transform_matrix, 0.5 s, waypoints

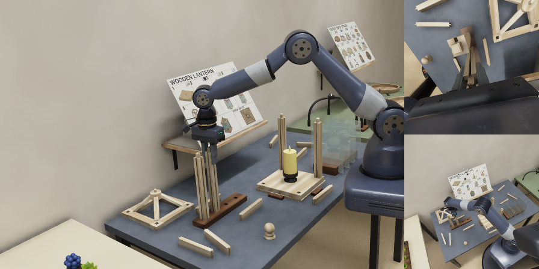R 595 215 939, 0 0 -100, 98 -21 0, 24. Base. Camera -58 1351 1462, 49 -82 -31, -87 -48 -9
matrix: 0.207 0.978 -0.003 0.595 0.978 -0.207 -0.004 0.215 -0.004 -0.002 -1.000 0.939; gripper: 0.024
base: 0.000 0.000 0.000

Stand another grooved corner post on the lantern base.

matrix: -0.086 0.996 -0.002 0.577 0.996 0.086 0.001 0.168 0.001 -0.001 -1.000 0.994; gripper: 0.000
